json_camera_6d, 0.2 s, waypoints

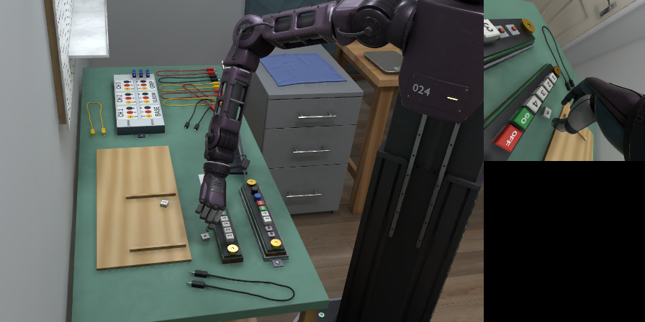R -82 147 1315, -37 81 46, 18 54 -82, 17, tips 13 18 104, 12 60 106, 6 36 62, -8 34 55, -18 33 50. Base. Camera 896, 7 -84 -54
{"arm": {"position": [-0.082, 0.147, 1.315], "rotation": [0.913, 0.217, 0.345, 0.181, 0.544, -0.819], "gripper": 0.017, "thumb": [0.013, 0.018, 0.104], "index": [0.012, 0.060, 0.106], "middle": [0.006, 0.036, 0.062], "ring": [-0.008, 0.034, 0.055], "little": [-0.018, 0.033, 0.050]}, "base": [0.000, 0.000, 0.000]}

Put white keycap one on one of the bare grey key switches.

{"arm": {"position": [-0.078, 0.156, 1.324], "rotation": [0.829, 0.126, 0.545, 0.413, 0.520, -0.748], "gripper": 0.016, "thumb": [0.013, 0.018, 0.104], "index": [0.013, 0.060, 0.105], "middle": [0.006, 0.036, 0.062], "ring": [-0.008, 0.034, 0.054], "little": [-0.017, 0.033, 0.050]}, "base": [0.000, -0.001, 0.001]}
